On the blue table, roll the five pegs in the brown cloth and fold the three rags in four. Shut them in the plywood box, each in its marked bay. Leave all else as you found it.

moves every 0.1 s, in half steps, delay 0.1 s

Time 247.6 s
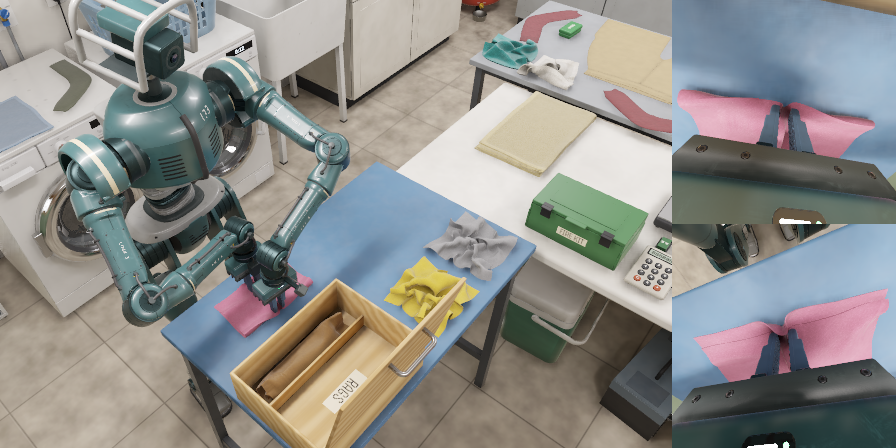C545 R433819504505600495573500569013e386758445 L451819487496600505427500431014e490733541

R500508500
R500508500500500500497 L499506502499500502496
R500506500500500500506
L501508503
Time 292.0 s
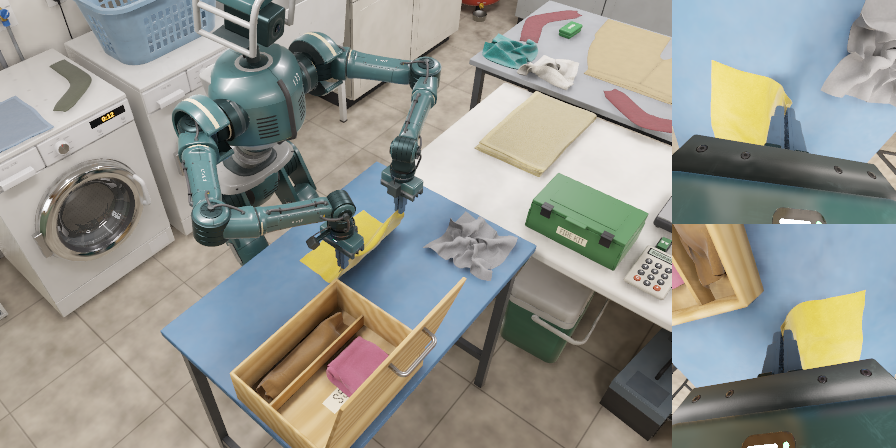C545 R494797502499600500425499567003e423730480 L536793549499600500575501433003e556728620

R501500498
hold
hold
hold
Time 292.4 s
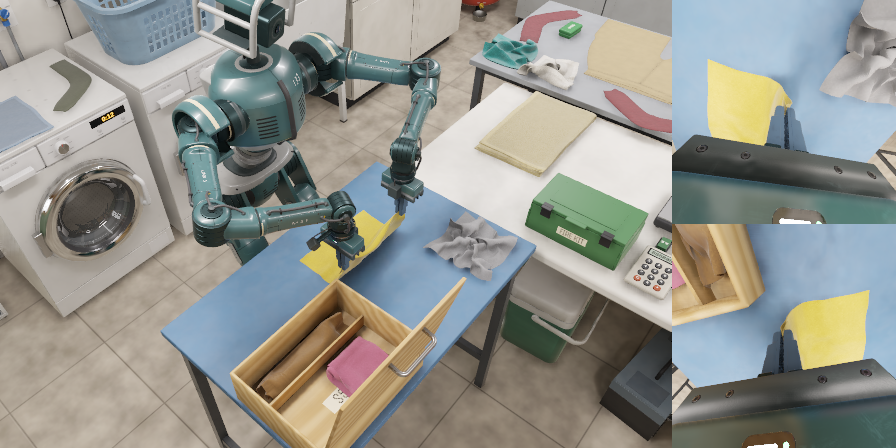C545 R495797502500600500425500567003e423731480 L536793548500600500574500433003e556728620

R497502503502500501500 L496502505
R491506508 L490506509501500503500
R484510516505500504500 L482512517504500506500
R478514522506500506500 L475516523506500506500
R474516527508500509500 L471518530506500506500
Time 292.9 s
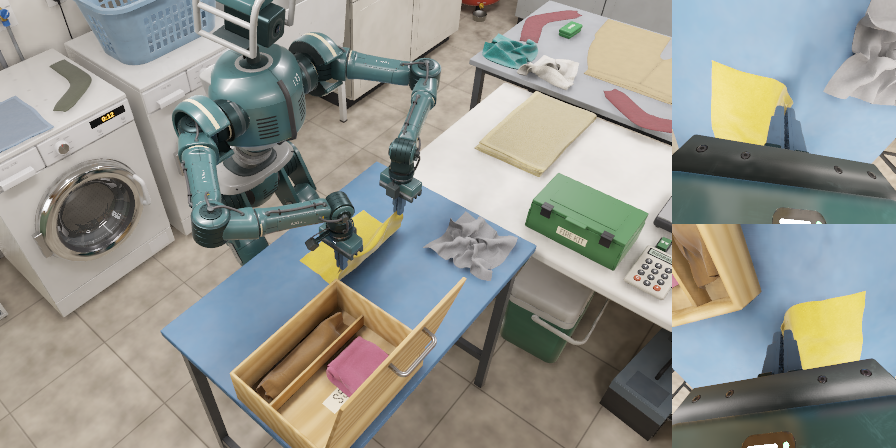C545 R493798503499600501425498567003e423732480 L534794550498600501574502433003e556729621

R471516528508500509500 L468520531506500506500
R472518526508500509500 L469524529508498509500e502508507
R475520523508500509500e498506499 L471526528509500510500
R475522523508500509500e500504500 L472526526509500510500
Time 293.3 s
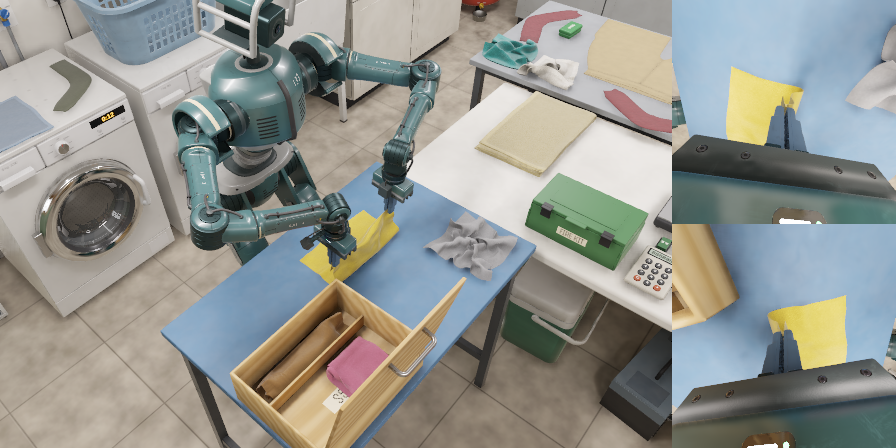C545 R487801509493600507426490566003e421734480 L528799556493600506574509434003e556731623

R477520524508500509500 L472526526509500510500
R475526525509500510500 L472530526509500510500
R477526524511500510500 L472530526509500511500
R478526522511500510500 L472532526509500511500
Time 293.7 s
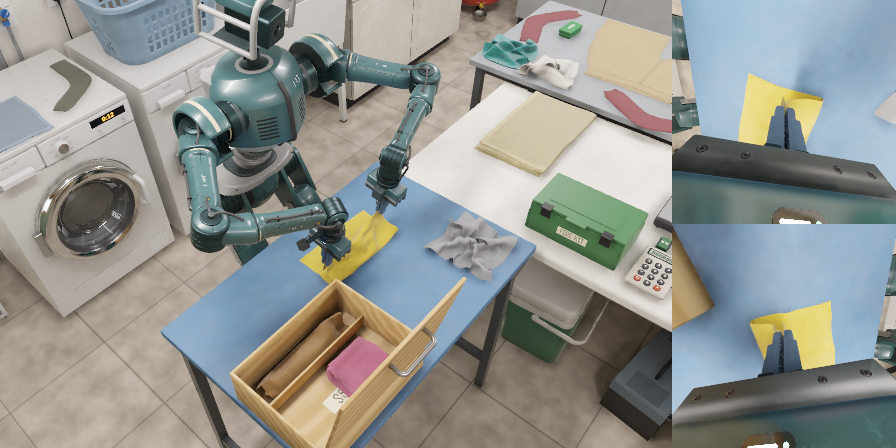C545 R482806514486598512427482565003e421736480 L522804562486598513573519435003e556734623

R478524522511500512500 L475530525509500511500
R476524521509500511500 L475530523511500510500
R478522520509500511500 L476528521511500510500
R484518516508500509500 L482522517508500509500
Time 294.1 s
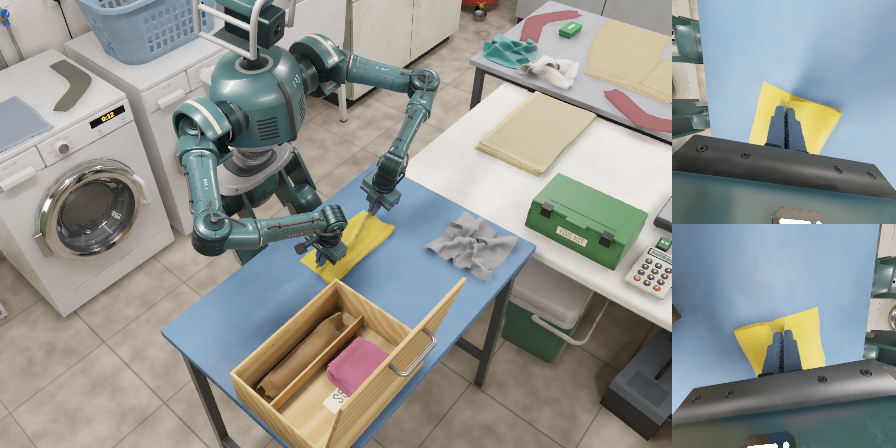C545 R477811518479596519429471564003e421740481 L516811567478596519572529436003e556739624

R490512509505500504500 L488514511504500506500
R496506505 L496506505
R497502501502500501500 L497502501
hold
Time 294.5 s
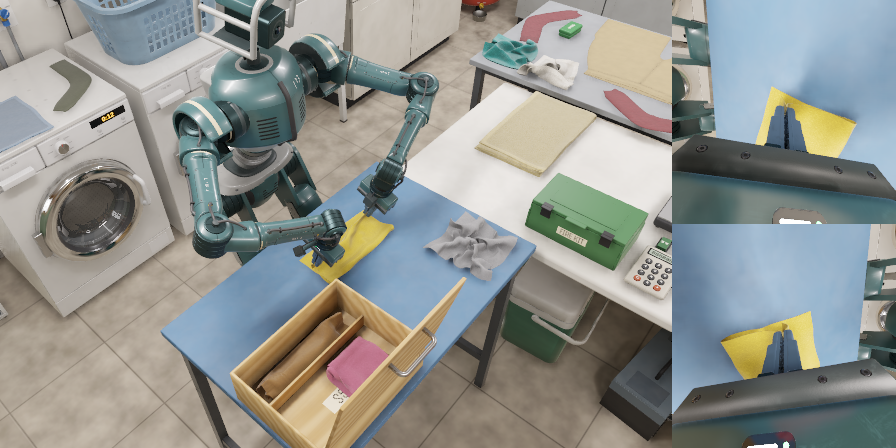C545 R475814521475594523430466563003e421742481 L513814569474594523570534438003e555742623

hold
hold
hold
hold
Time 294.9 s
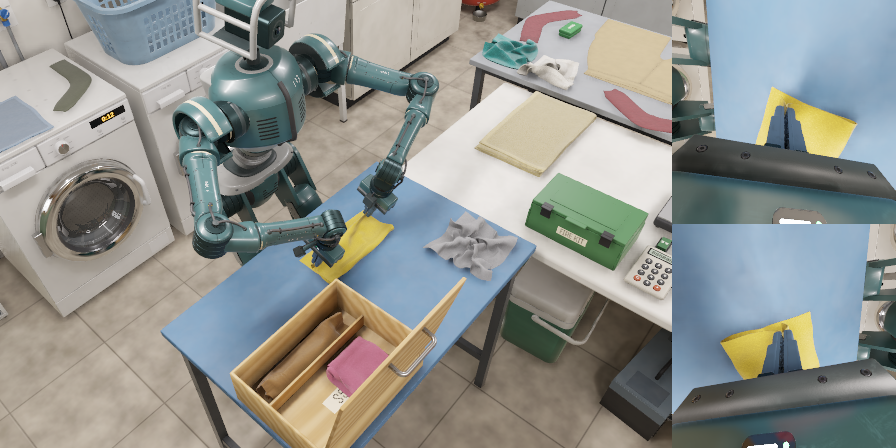C545 R475814521475594523430466562003e421742481 L513814569474594523570534438003e555742623

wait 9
R500496500503500503500 L500496500502500505500
R500492500508500509500 L500492500508500509500
R502486501512500515500 L500490500513500513500
R502482501515500518500 L501486498516500516500
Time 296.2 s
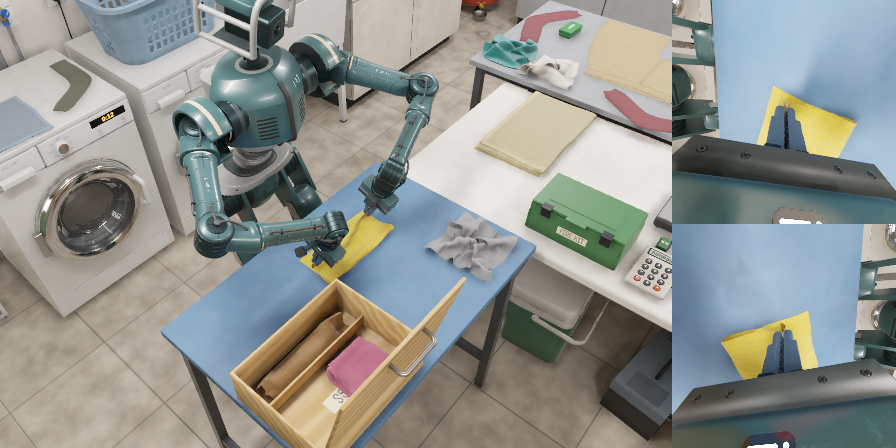C545 R475813521471592527431461561003e422742481 L513813569471592526569539439003e555742623

R501480498517500518500 L503484499517500518500
R501480498515500518500 L503484499516500520500
R501488498514500515500 L500490500513500517500
R500496500511500512500 L500496500511500512500
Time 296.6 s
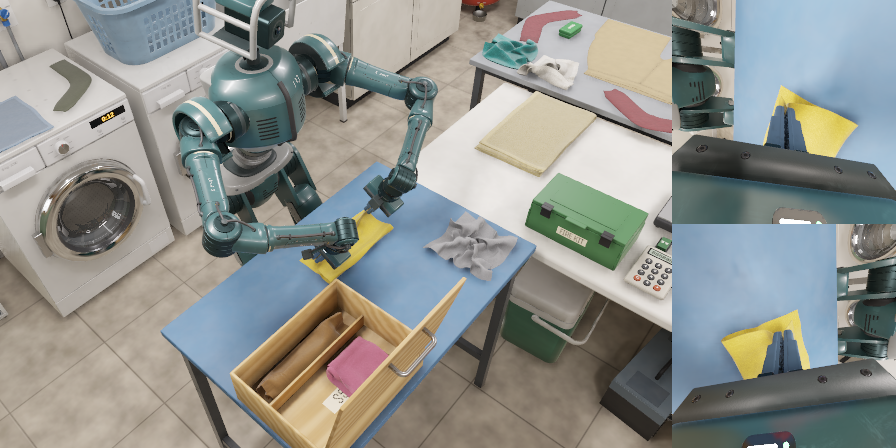C545 R475809520459584536438446556003e427742483 L514810569459584536562555444003e554743620

R497508501508500509500e515500505 L497506501508502507500
R499516502e509506505 L497514501
R500520500501500503500e507508504 L499518502501500503500
R497520501 L499518502501500503500
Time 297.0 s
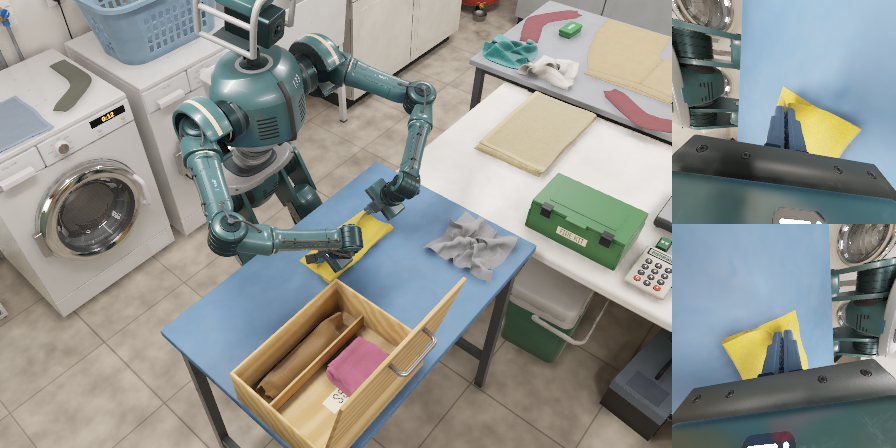C545 R475811521455580540441440553003e429743484 L513811569455580540559560446003e553745618

R497516501502500501500 L499516502
R499512502502500501500 L497510501502500501500
R500506500 L500506500
L500502500
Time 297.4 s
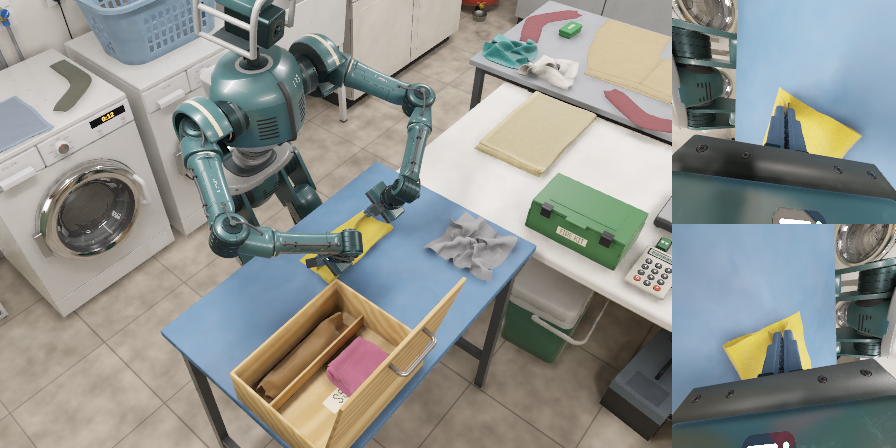C545 R475814521454579541441439553003e430745485 L513814570454579541559561447003e552747617

hold
R500500500
hold
R500504500498500499500 L500502500499500497500e502492501
R500506500495500496500 L500506500496500494500e503490503
R500510500492500491500 L500508500492500491500
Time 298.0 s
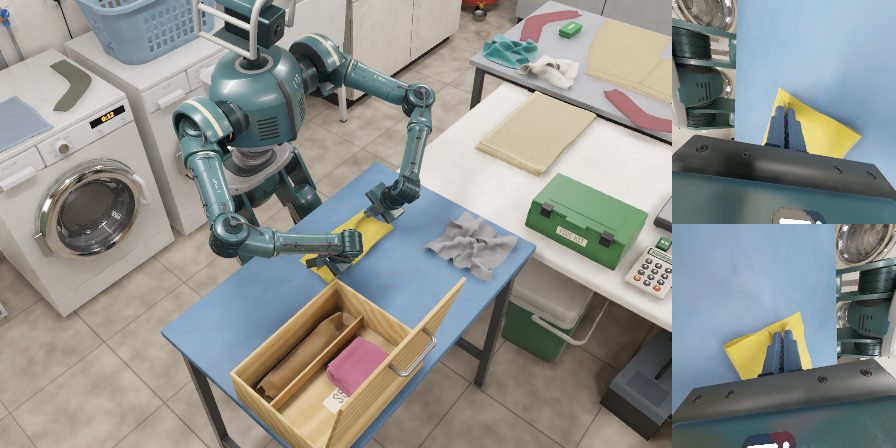C545 R475814521455579541441439553003e430745485 L513814570455579541559561447003e552747617

R501510498489500488500 L501510498489498490500
R501512498487500487500 L501510498487498487500
R501512498486500485500 L502510501486500485500
R500510500485500482500 L502510501483500482500
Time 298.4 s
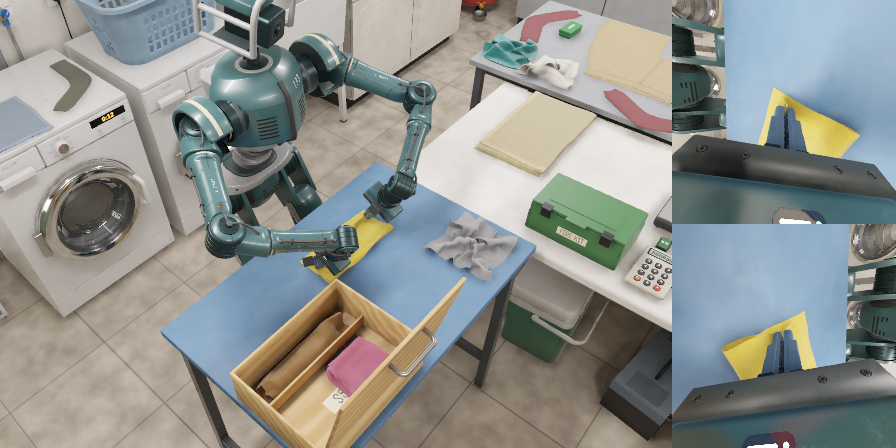C545 R475816520461585535437448557003e428745484 L513816569461585535564552443003e553746619

R500506500482500479500 L500508500482500479500
R499506502478500478500 L500506500479500476500
R497506501478500478500 L498504499479500476500
R497504501478500478500 L499504502479500476500
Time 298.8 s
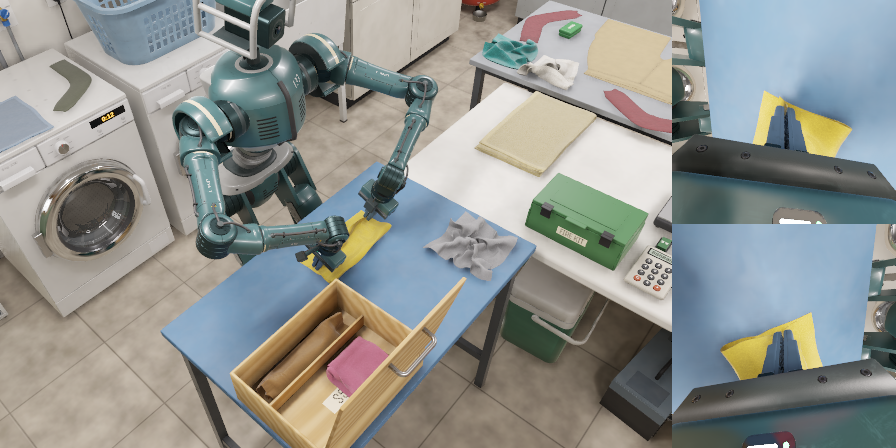C545 R475818521474594523430465563003e423743482 L513818569474594523570535438003e555743623

R498502499479500476500 L499504502480500478500
R500502500480500478500 L499502502480500478500e505488510
R500502500482500479500 L500502500482500479500
R500502500484500484500 L498502499484500484500
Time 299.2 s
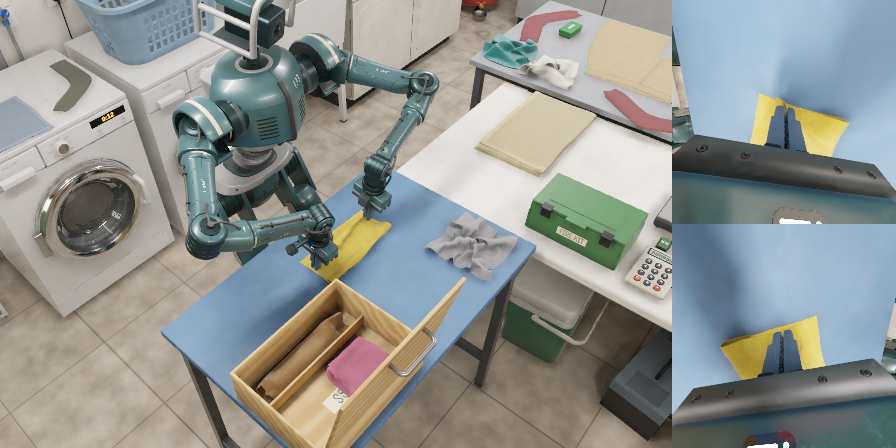C545 R474819521490599508426487566003e418742480 L513819570490599508574513434003e556741626

R498502499489500488500e492492497 L498502499487500487500
R499502502494500494500
hold
R500500500
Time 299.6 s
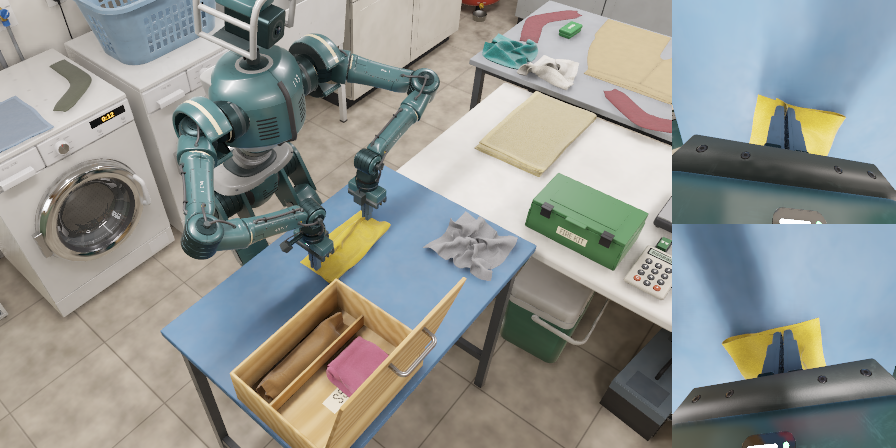C545 R474819521500600500426500567003e416741480 L513819570500600500575500433003e556741627

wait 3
R500502500
hold
R499502502500500500510 L499502502500500500510
R497502503 L499502504
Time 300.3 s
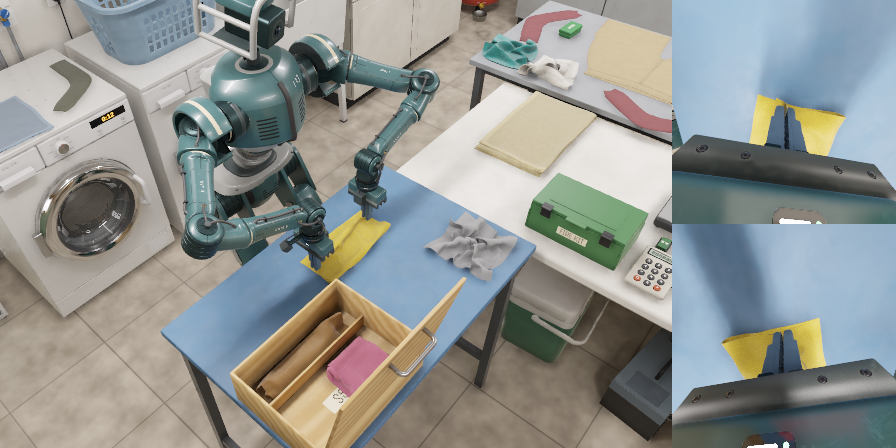C545 R474819521500600500426500567003e416741480 L513819570500600500575500433003e556741627

R494502506500500500515 L496502505500500500518
R491502508 L494502506
R491502508500500500510 L492502506500500500507
R491502508 L494502506
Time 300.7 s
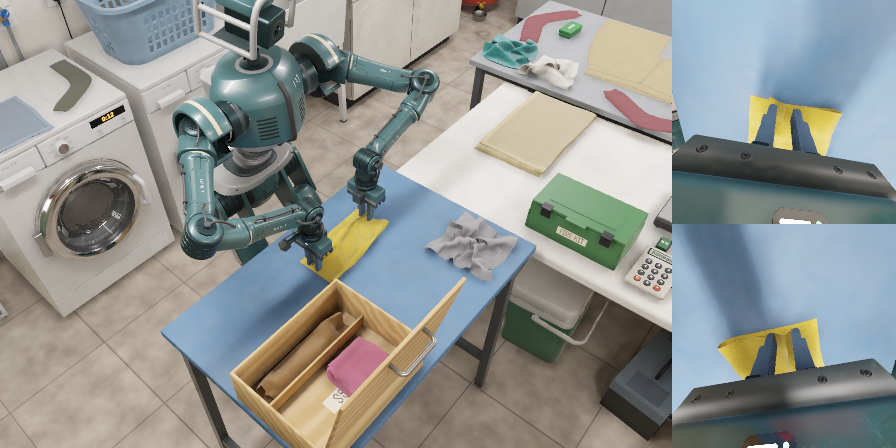C545 R473819522500600500426500567026e416741480 L512819571500600500575500433025e556741627

R491502508500500500510 L493502508500500500508
R491502508 L493502508
R489502507500500500510 L494502506500500500507
R489502507 L494502506
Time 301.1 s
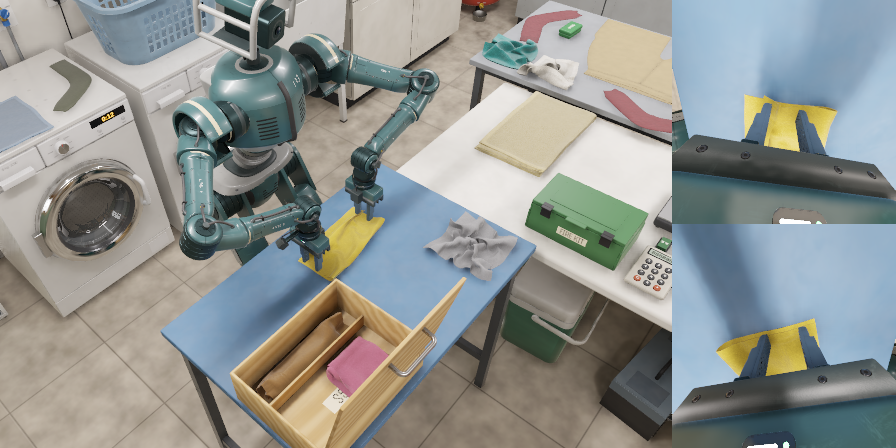C545 R472819523500600500426500567045e415741480 L511819572500600500574500433039e556741627

R491502508 L494502506
R496500505 L494502504
hold
R500498500
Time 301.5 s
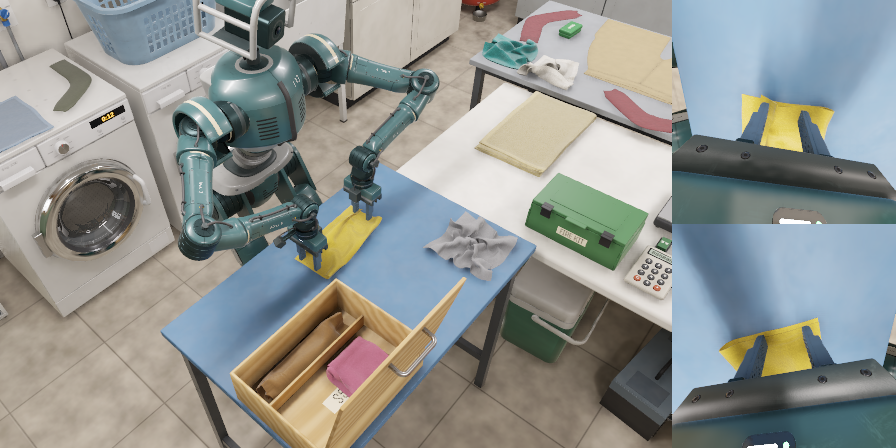C545 R470819525500600500426500567050e414742480 L509819573500600500575500433042e556742628

hold
R500500500
hold
R500500500
R500494500 L500496500
R500486500 L500490500
R500478500 L500480500
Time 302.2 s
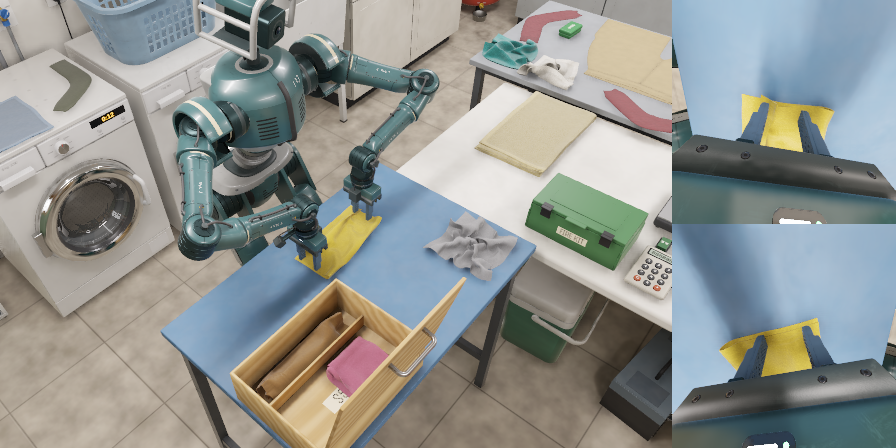C545 R470819525500600500426500567050e414741480 L509819573500600500575500433042e556742628

R500474500 L500474500
R500472500502498501500 L500470500
R502470501 L501472498
R500476500 L500476500
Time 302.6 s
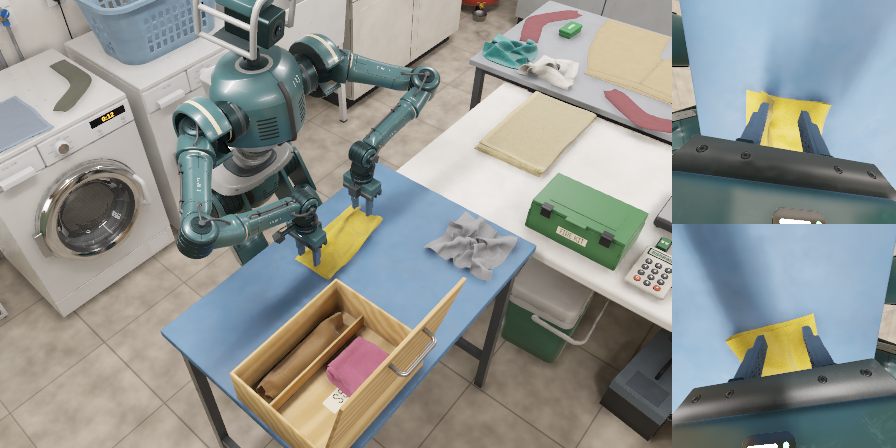C545 R470814525500600500425500566050e413739479 L509814573500600500575500433042e557739628

R500482500 L500482500
hold
hold
hold
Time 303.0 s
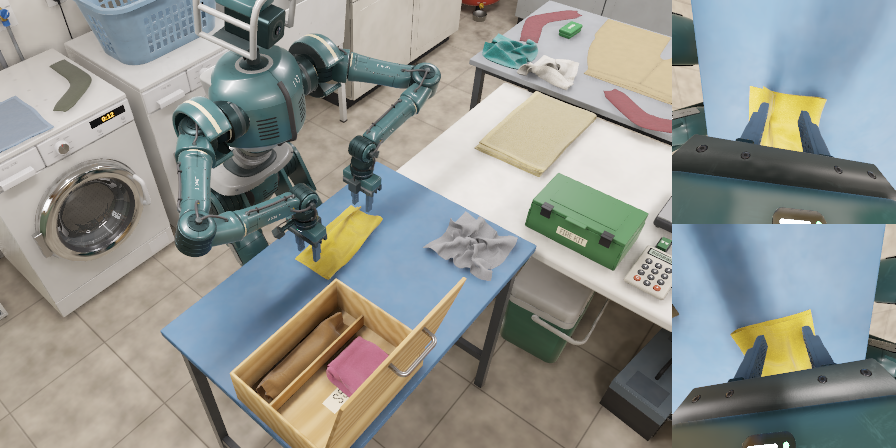C545 R470810525500600500425500566050e413737479 L509810573500600500575500433042e557737629

R499500504500506500500 L502500494500504500500
R499500510500512500500 L504498489500510500503
R500498519500520500500 L506498477500520500500
R499498527501528498500 L507498468500528500500
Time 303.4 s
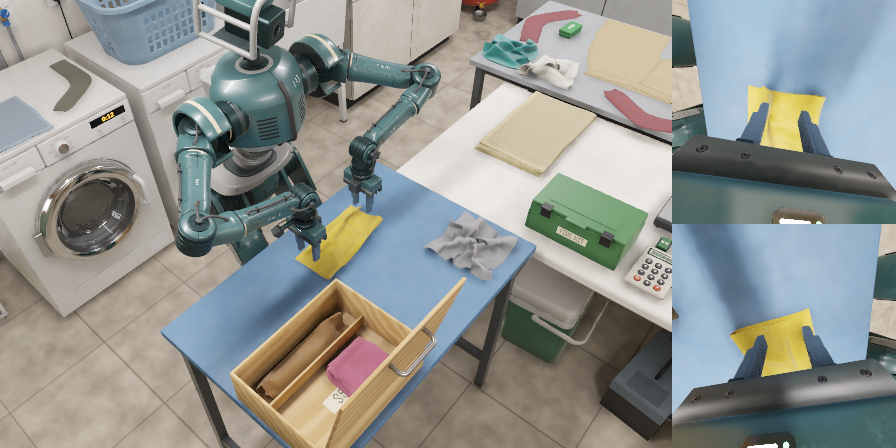C545 R470810526500600500428500569050e413738479 L510810572500600500572500431045e557737628

R500496532501534498500 L508496463499532502500
R499496534501534498500 L511496461499534502500
R498496535501536498500 L512496460499536502500
R499498534501536498500 L509496461497536501503
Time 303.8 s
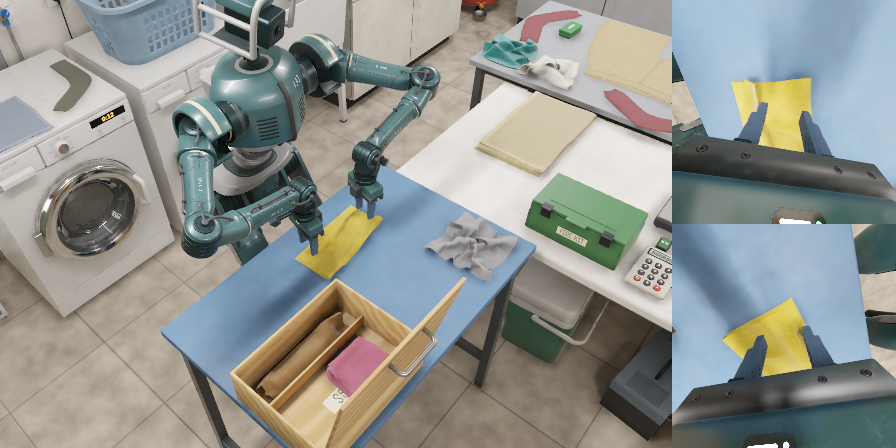C545 R470809532501600501445500583050e416740480 L512809565499600500556501417045e556736623

R499498534502536501500e525508507 L509496461497536501500e494486475
R499498534502536501500 L509496461500536500504e493490472
R499496534501536498500 L511496461500536500500e491496471
R501498534501536498500 L508498463499536502500e491500476
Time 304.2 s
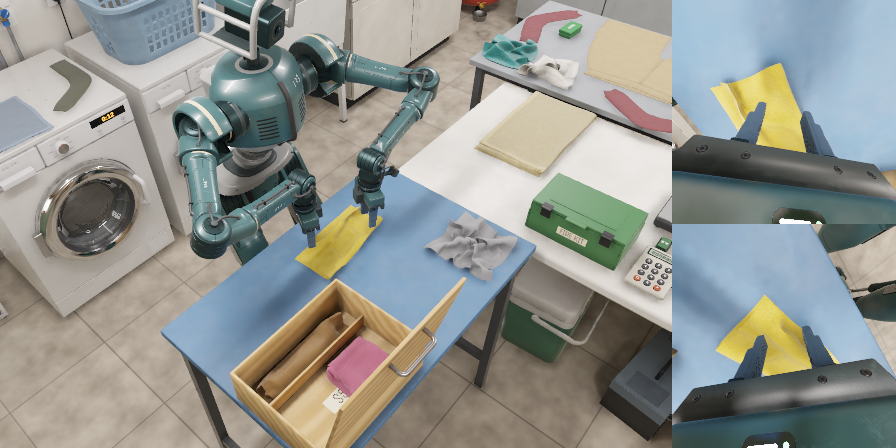C545 R470808539502600501468500595050e421742481 L514808556498600500532501405049e555734617

R505500529501536498500 L503498465497536501500e491498476
R512500525501536498500 L496500469499536502500e490498473
R516502520501536498500 L489502475499536502500
R522504516500536500500 L486504480499534502500
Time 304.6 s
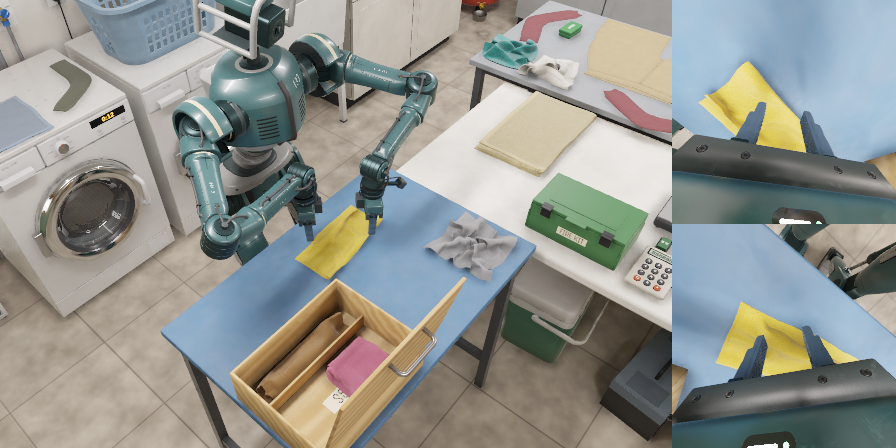C545 R471808545504600500494500600050e426745483 L515808549496600500506501400049e553734612

R525506515500536500500 L481506481500536500500
R525506513499536497500 L481506481500536500500
R525506513499536497500 L481506481499536502500
R525506515501536498500 L483506482499536502500
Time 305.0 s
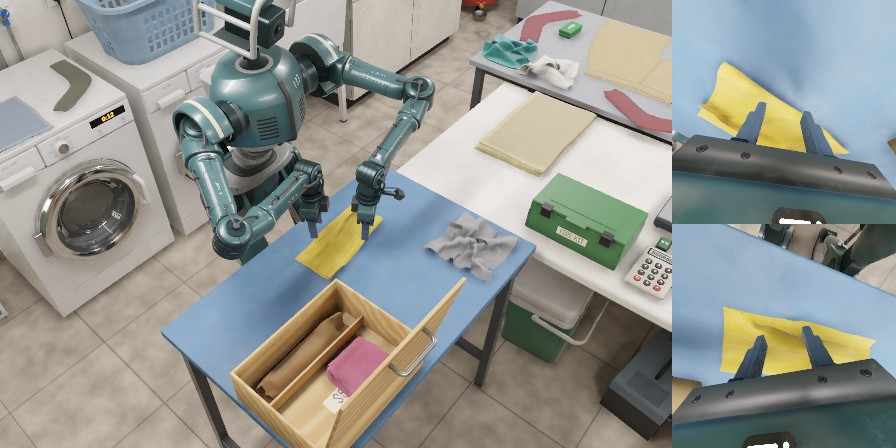C545 R476809548505600498520501598050e432749486 L511809545496600502481501402049e550735607

R525504513501536498500 L483506482501536503500
R525504513501534498500 L481504481502534501500
R523506514499534497500 L481504481499534502500
R521506513498532499500 L484504484499532502500
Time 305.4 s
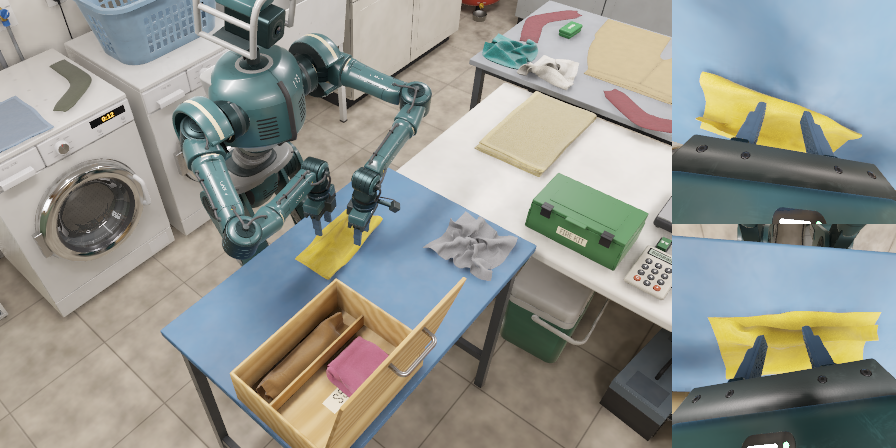C545 R481810551505600497545500590050e436753490 L508810541495600504456501410049e547736601

R518504510500524500500 L487504487499524502500
R511502506501514498500 L492504491500516500500
R504500501501506498500
R502500501500502500500
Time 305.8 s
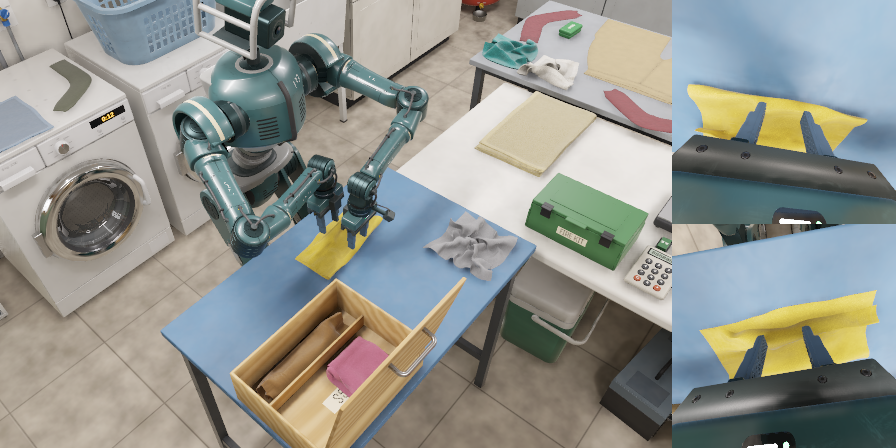C545 R484811553506600496560500580050e440756493 L505811538495600504440500420049e545737598

hold
hold
R499506497 L499504502
R499512496499498497500 L498510506501498503500
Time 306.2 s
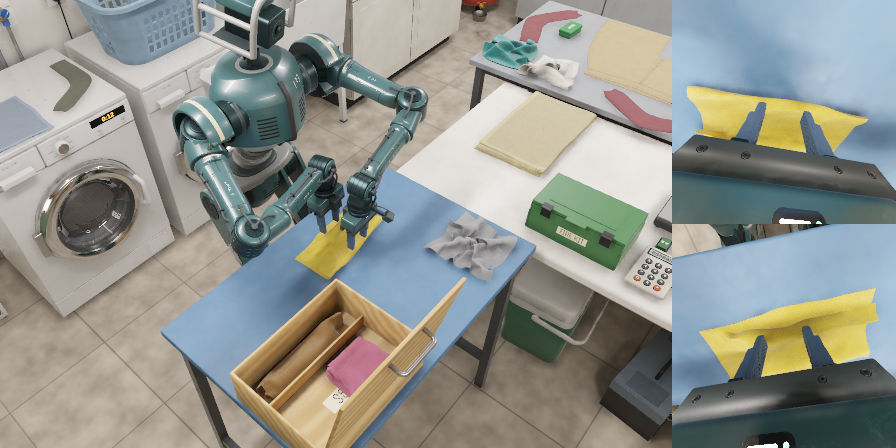C545 R485811553505600496561500579050e440756493 L505811538495600505440500420049e545737598

R499518496 L497518508e501504503
R499520496499496497500 L497520508501498503500
R501518496 L496516505
R501514498 L497512503
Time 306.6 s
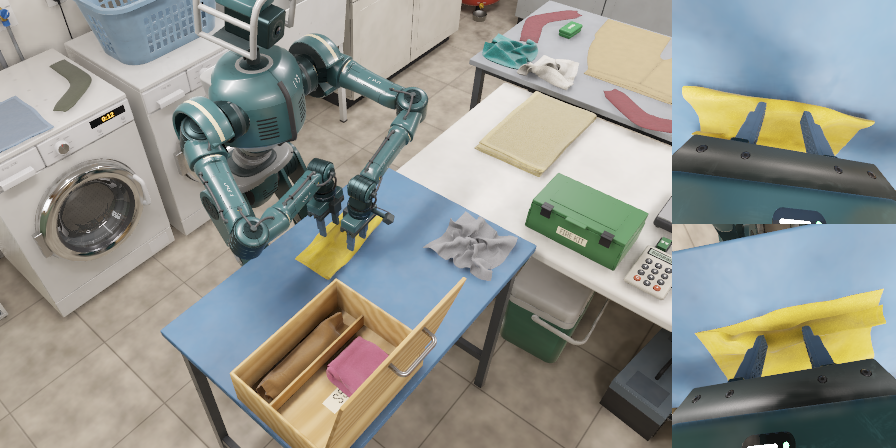C545 R484814552507600495559500580050e439757493 L504814539493600505441500420049e545738598

R500512500e502498501 L500512500
R500510500 L500512500
R500510500 L500510500
R500512500 L500510500
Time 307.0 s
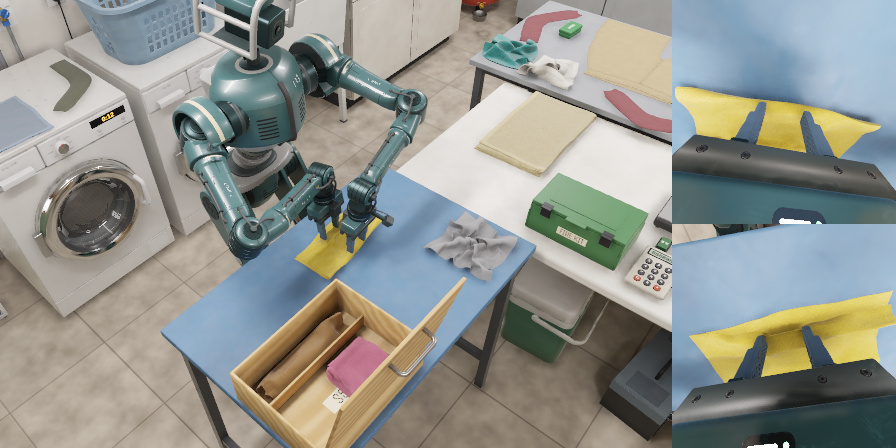C545 R485817552507600495559500581050e439757493 L504817540493600505441500419049e545740598

R498512499 L500508500
R496512499 L500506500
hold
hold
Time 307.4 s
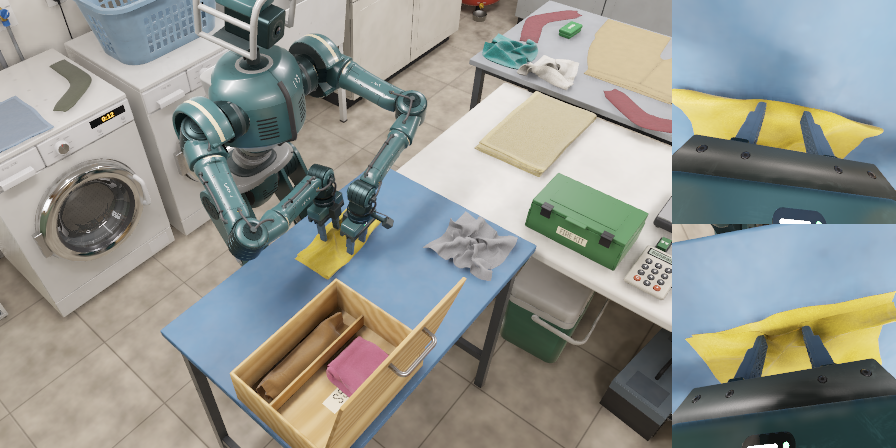C545 R484819552507600495559499581050e438758493 L504818540493600505441500419049e545741598

L500500500
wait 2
R500502500 L500504500
R500506500 L500506500
R500506500 L500508500
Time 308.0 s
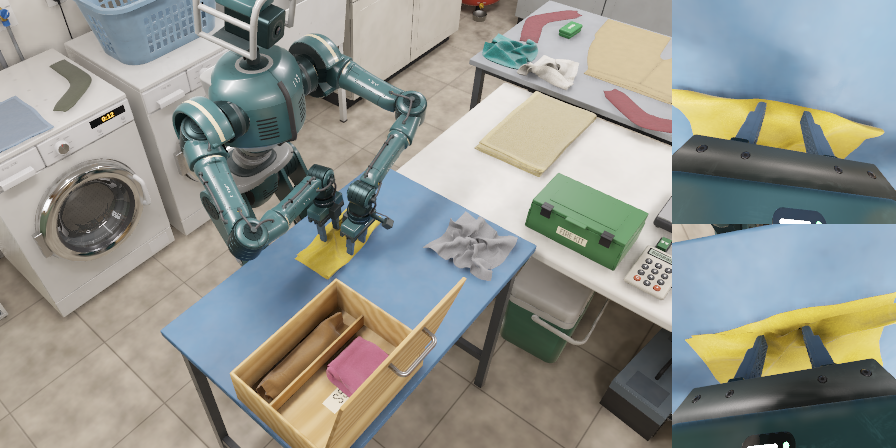C545 R484819552507600495559500581050e438758493 L504819540493600505441500419049e545741598

R500506500 L500508500
L499510502
R501506498500500500492 L499510502500500500493
L500508500
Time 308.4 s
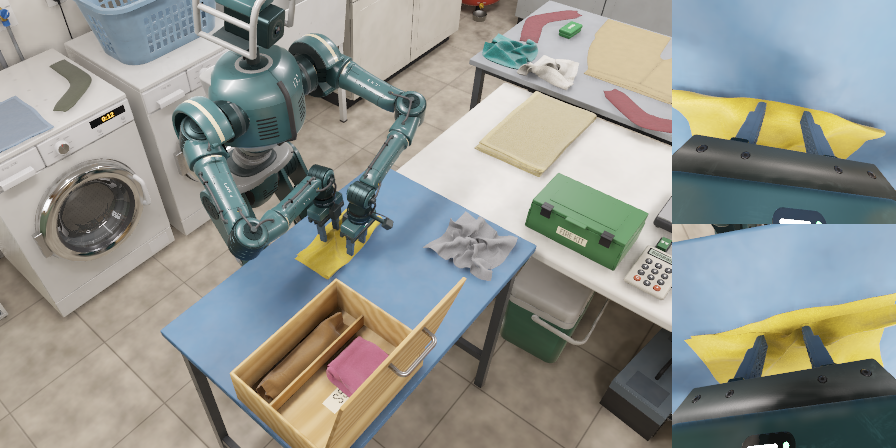C545 R484819552507600495559500581050e438758493 L504819540494600505441500419049e544741598

hold
hold
R500506500500500500493 L500508500499500502493
hold
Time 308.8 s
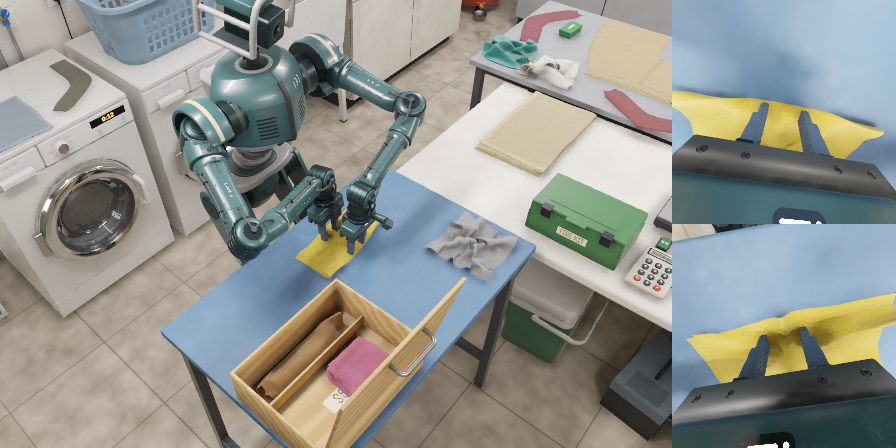C545 R484819552507600495559500581038e438758493 L504819540494600505441500420038e544741598

L499506502
hold
R500506500500500500494 L500508500500500500494
hold
hold
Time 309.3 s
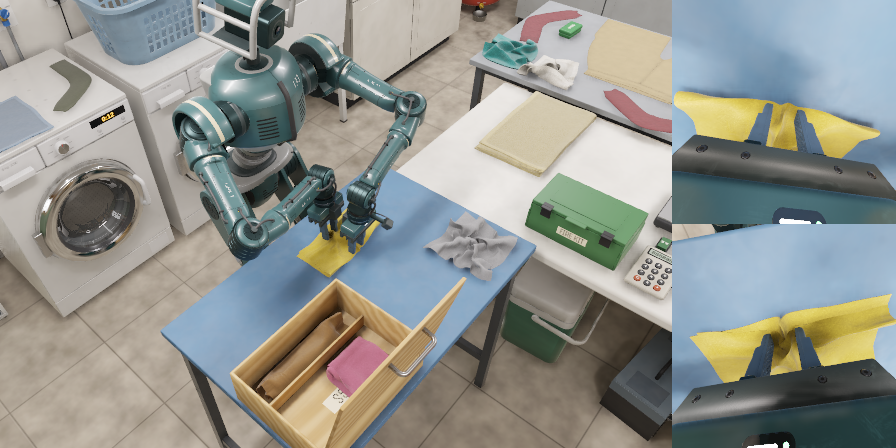C545 R485819552507600494559500581030e438758493 L504819540494600505441500420030e544741598

L499506502
R500506500502500501493 L499506502499500502493
hold
L500508500
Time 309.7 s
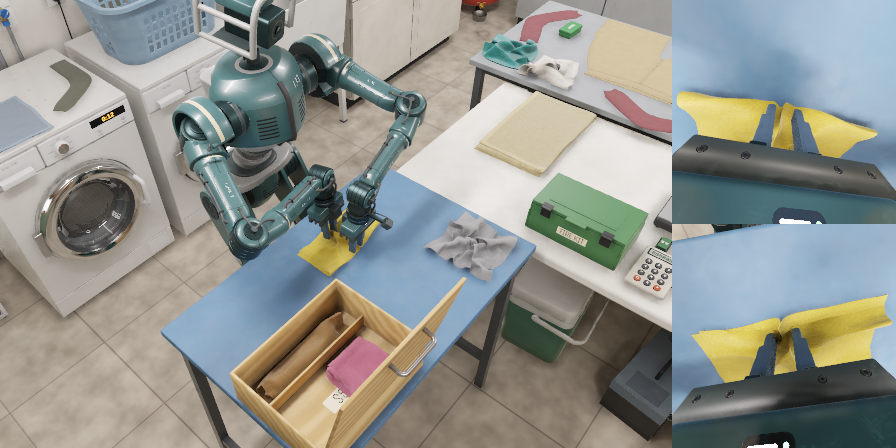C545 R485819552508600495559500581023e438758493 L504819540493600505441500420023e544741598

hold
R499508497500502500494 L500508500502500501493
hold
R498506499499500502493 L500508500500500500494
hold
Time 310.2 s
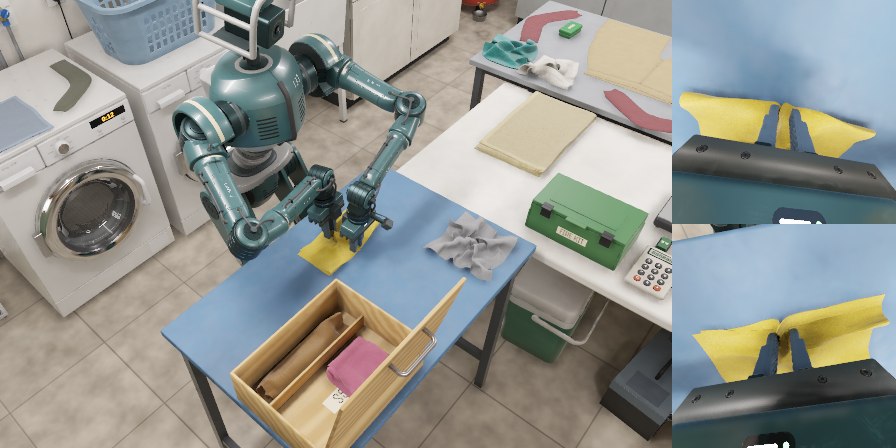C545 R485819552508600495559500581017e438758493 L504819540493600505441500420017e544741598

R498506499500500500494 L501506503499498502494
R499508497500500500494 L501508503499498502494
R499508497 L502508501500500500500
hold
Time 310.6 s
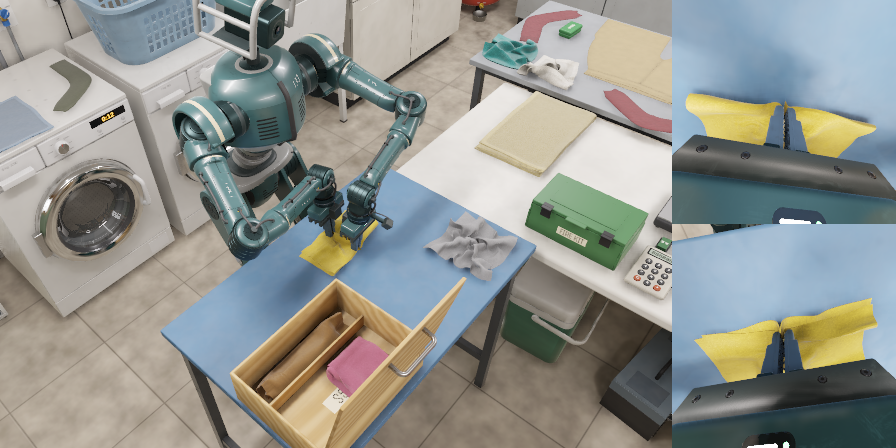C545 R485819552508600495559500581004e438758493 L504819540493600504441499419004e545742598

hold
L502508501
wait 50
R499504497 L502504501
R499500497 L502500501502498501500
R498494499501498503500 L503492499
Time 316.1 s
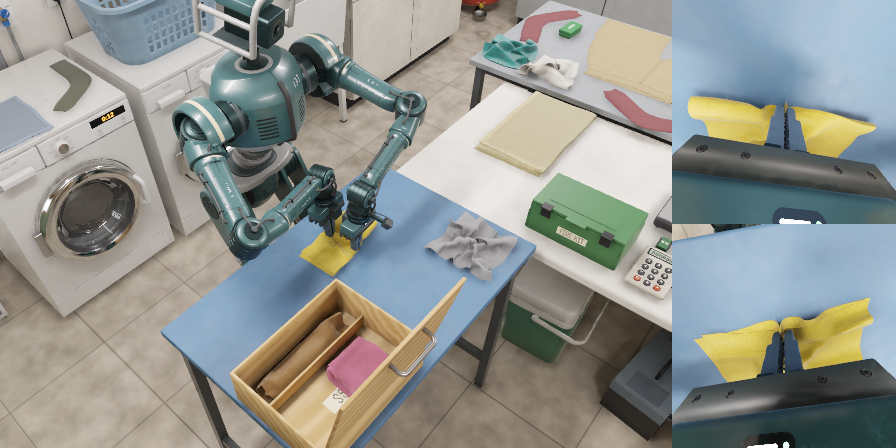C545 R485819552508600494559500581004e439758493 L504819540493600505441499419003e545742598

R498486499 L503486499500496500500
R498480499500496500500 L502480501501496498500
R498478499500496500500 L502476501501496498500
R500472500 L501472498500496500500
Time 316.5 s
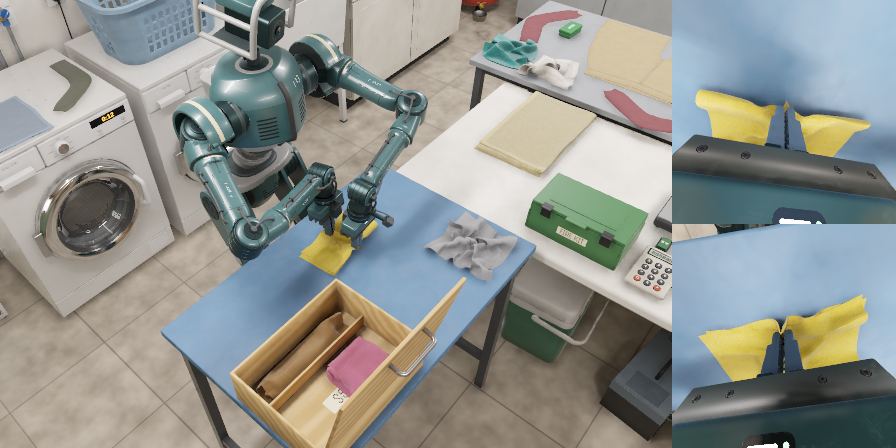C545 R485816552507600495557500582004e439757493 L504817540493600505443500418003e545740599

R500464500502496501500 L503466499500494500500
R500452500499494502500 L503452499500494500500
R501440496499494502500 L504438499500494500500
R501432496500494500500 L506430500500494500500
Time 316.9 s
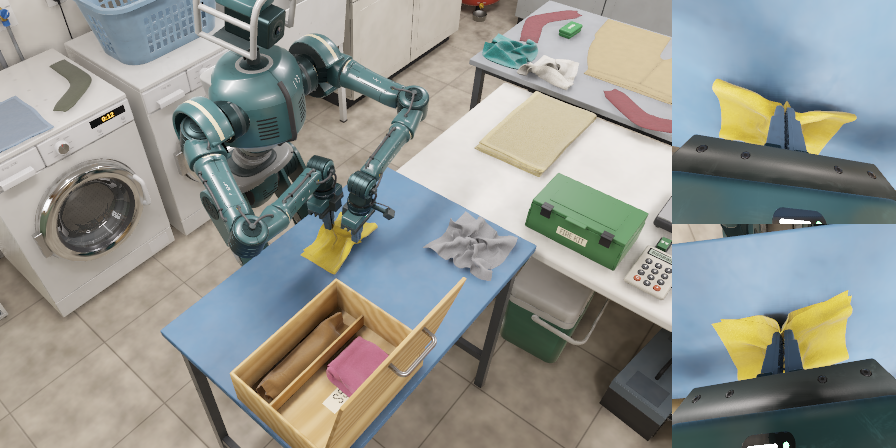C545 R485809552507600495555500583004e439754492 L504809540493600505446500416003e546737599

R502428494500494500500 L507428498500494500500e508456507
R504428493500490500500e508454490 L507430498500492500500
R506434489500488500500 L510434497501488498500
R510444484502482501500 L514444496500482500500
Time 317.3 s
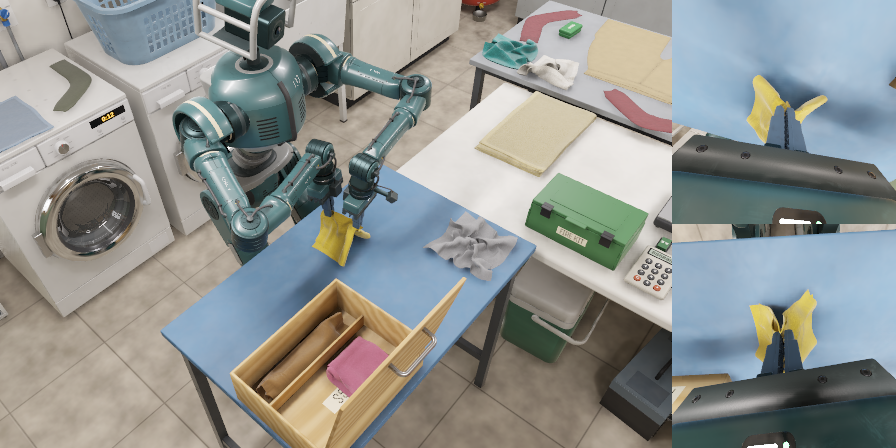C545 R485794551507600495550500586004e441746490 L506794539492600504450500413003e548728601

R514454477502474501500 L518454496502474501500
R518460472500470500500 L521458494502470501500
R519460469498468499500 L523460493500468500500
R517460468500468500500 L523462493500468500500
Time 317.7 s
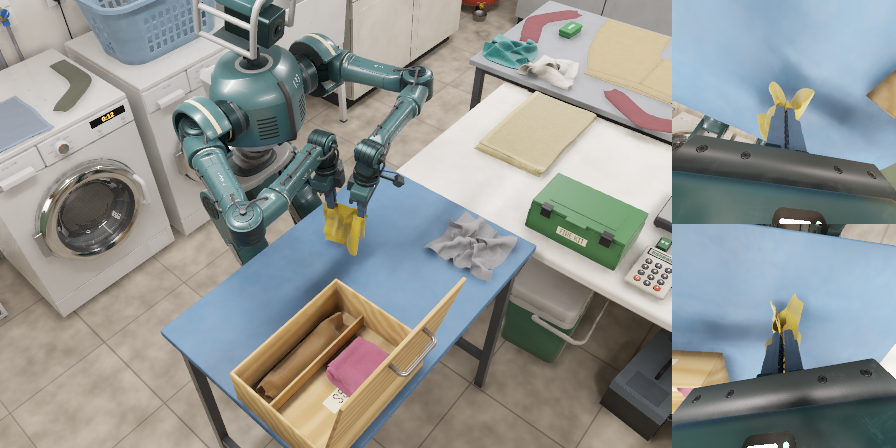C545 R488784546508600497535500594004e440739488 L509784539492600504465501406003e549723603

R519460469500468500500 L523462493500466500500
R519462469500468500500 L523464495500468500500
R519462469500466500500 L523462495500468500500
R519462469500466500500 L523462495500468500500
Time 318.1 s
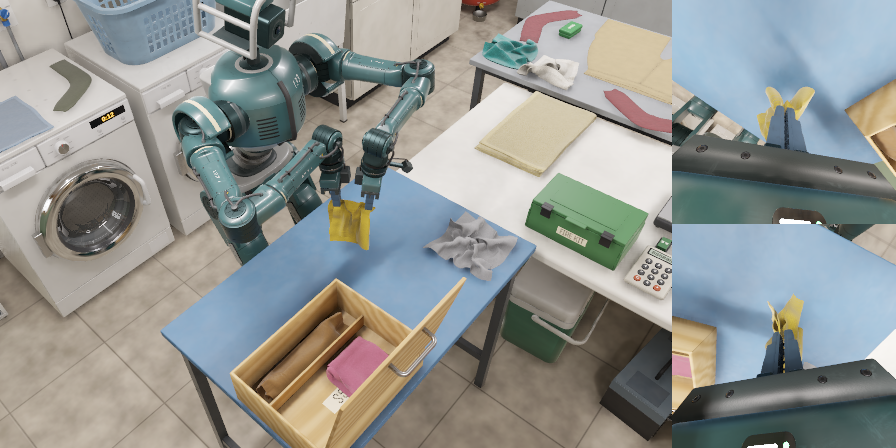C545 R492775540508600499513500599004e438734486 L514776537491600501488500401003e550719605

R519464469498468499500 L523462493500468500500e500476506
R522466467497468497500 L525466489499468497500e499472508
R527468463497468497500 L528470486497468497500
R536476455493470496500 L532476481493470496500
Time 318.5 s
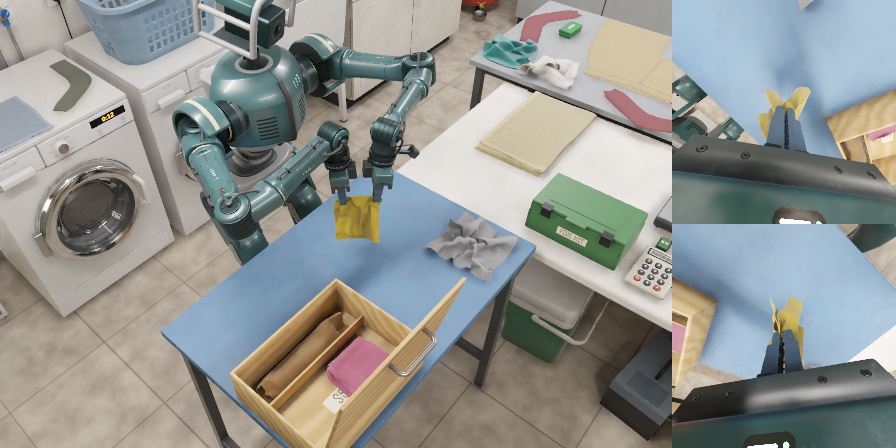C545 R496768533508600501489500599004e436730485 L519768536492600499511500401003e550715607

R546484452487472494500 L539482473489472494500
R551486450484470492500 L541486467486472493500
R552486448484470492500 L541488467486472493500
R552488448486472491500e506484502 L541488467486472493500
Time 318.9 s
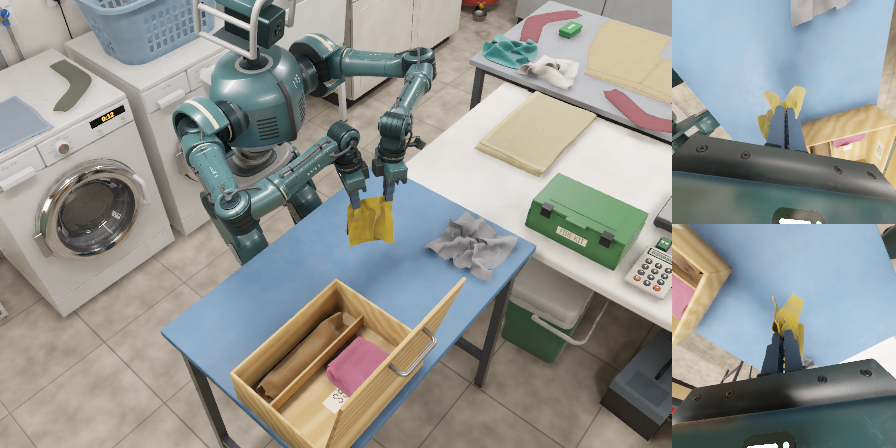C545 R505764524512599495468508595004e438727485 L526764531497599491532492406002e550712608

R552488448486472491500 L541488467486472491500
R552486448484472490500 L541488467484472490500
R554488447484472490500 L541488467484472490500
R554486447484472490500 L543486468484472492500
